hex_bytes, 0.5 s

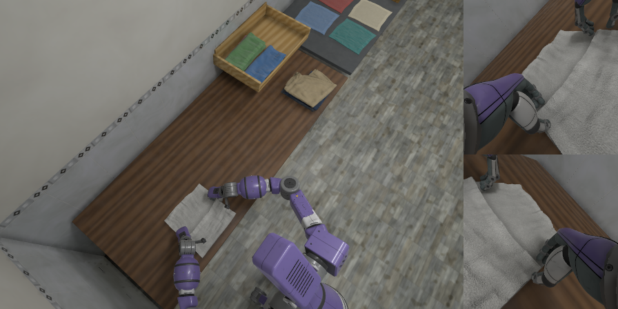R -55 1551 413, 13 99 -4, -95 13 26, 26, tips 15 26 124, 21 67 125, 4 67 126, -13 68 121. L -205 1550 201, 7 99 -12, 49 -14 -86, 34, tips 15 -22 124, 21 -72 126, 4 -72 125, -12 -72 122. Base. Camera 1583, 2 91 41, 100 -2 0

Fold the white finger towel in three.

7D084E6847587F581A7A77FF7A780080085B80080085A80080085C8007CC7B468C8AE8077E37A58008268008007CD8008007CD8008007DA800800800800
